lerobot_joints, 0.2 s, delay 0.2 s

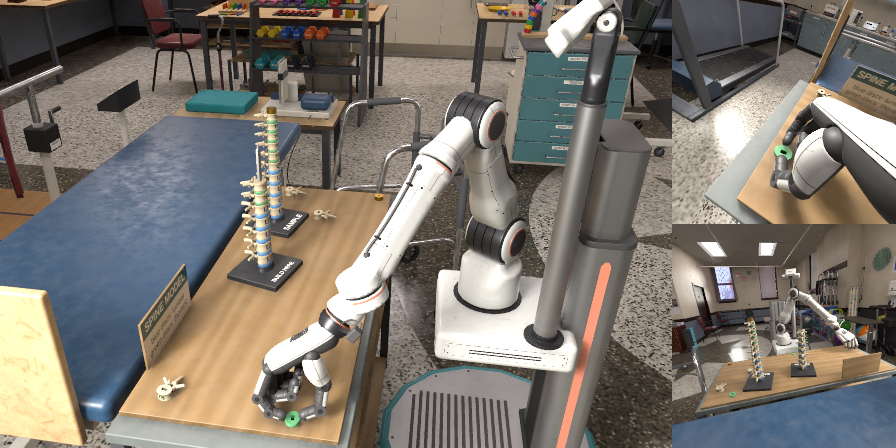R joints -54 18 115 -66 18 105, 454 513 19, -6 35 -94, 99 14 -1, 10, tips 24 43 155, 25 87 157, 9 62 98, -14 57 88, -30 57 80. Torso joints 357. Base. Camera 231 1328 903, 15 -87 -48, -99 -17 0
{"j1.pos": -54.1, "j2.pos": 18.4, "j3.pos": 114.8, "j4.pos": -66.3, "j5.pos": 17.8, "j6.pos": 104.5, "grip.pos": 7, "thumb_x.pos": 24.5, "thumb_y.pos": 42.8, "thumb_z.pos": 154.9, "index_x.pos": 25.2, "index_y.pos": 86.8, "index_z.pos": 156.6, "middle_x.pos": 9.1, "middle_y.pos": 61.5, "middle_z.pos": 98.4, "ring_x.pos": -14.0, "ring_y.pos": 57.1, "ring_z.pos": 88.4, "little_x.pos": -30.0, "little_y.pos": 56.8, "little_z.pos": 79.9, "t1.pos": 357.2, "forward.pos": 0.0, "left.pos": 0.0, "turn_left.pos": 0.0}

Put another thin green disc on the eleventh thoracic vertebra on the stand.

{"j1.pos": -50.8, "j2.pos": 12.0, "j3.pos": 112.0, "j4.pos": -49.8, "j5.pos": 26.8, "j6.pos": 82.3, "grip.pos": 0, "thumb_x.pos": 25.1, "thumb_y.pos": 49.8, "thumb_z.pos": 152.4, "index_x.pos": 26.2, "index_y.pos": 80.2, "index_z.pos": 153.8, "middle_x.pos": 9.1, "middle_y.pos": 61.5, "middle_z.pos": 91.9, "ring_x.pos": -13.8, "ring_y.pos": 58.3, "ring_z.pos": 81.9, "little_x.pos": -29.9, "little_y.pos": 58.0, "little_z.pos": 75.5, "t1.pos": 357.3, "forward.pos": 0.0, "left.pos": -0.2, "turn_left.pos": 0.0}
